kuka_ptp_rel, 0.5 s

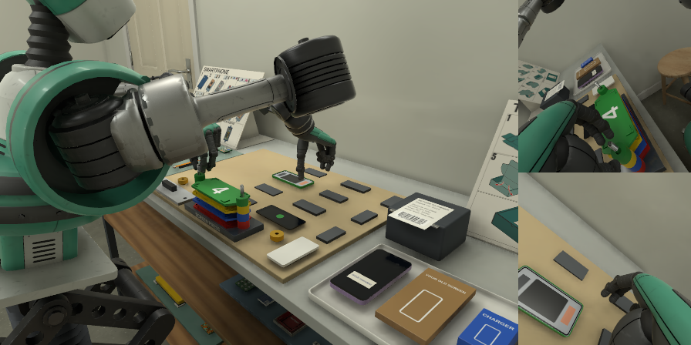R joints 116 27 -116 90 65 -57 76, 625 -63 70, 1 -1 -100, 100 0 1, 77, tips 15 1 124, 24 93 125, 6 93 125, -10 40 66, -21 39 60. L joints 82 64 -71 130 108 -56 -29, 361 59 120, -5 -15 -99, -4 99 -15, 26, tips 15 -25 125, 24 -67 126, 6 -66 125, -10 -43 57, -22 -40 53. Torso joints 192. Base. Camera -77 -699 437, 59 72 -37, 77 -64 -3

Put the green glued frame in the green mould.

R: PTP_REL {A1 -4.02, A2 -12.42, A3 1.68, A4 -9.24, A5 0.26, A6 -1.94, A7 3.47}
L: PTP_REL {A1 0.24, A2 7.70, A3 -1.02, A4 5.13, A5 -12.91, A6 4.98, A7 20.59}
L: GRIP(36.5)
L: SET_thumb({thumb_x 0.0, thumb_y 0.8, thumb_z -1.0})
L: SET_index({index_x -0.1, index_y -0.9, index_z -1.0})
L: SET_middle({middle_x 0.0, middle_y -2.7, middle_z -0.1})
L: SET_ring({ring_x 0.2, ring_y 0.8, ring_z 5.9})
L: SET_little({little_x -0.3, little_y 1.2, little_z 3.1})
